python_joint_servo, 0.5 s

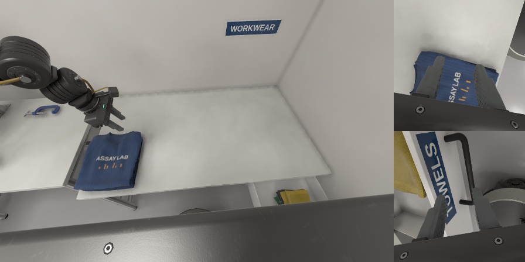R joints -17 60 -116 72 71 -14 -7, -10 -542 747, 50 1 -86, -86 -4 -50, 35. L joints 112 48 -117 119 -57 5 70, 494 261 1132, 14 -26 -96, -99 -1 -14, 41. Torso joints 889. Base. Head -5 55. Camera 122 -6 1574, 57 -5 -82, -9 -100 0
right.servo_j([-0.288, 1.041, -2.023, 1.255, 1.241, -0.253, -0.121])
right.gripper.move(0.035)
left.servo_j([1.952, 0.846, -2.036, 2.076, -1.000, 0.096, 1.219])
left.gripper.move(0.041)
torso.move(0.889)
base.move(0.000, 0.000, 0.000)
head.move(-0.086, 0.961)

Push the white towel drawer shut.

right.servo_j([-0.401, 0.871, -1.891, 0.905, 1.255, -0.188, 0.053])
left.servo_j([1.950, 0.845, -2.037, 2.074, -1.000, 0.095, 1.218])
head.move(-0.084, 0.960)
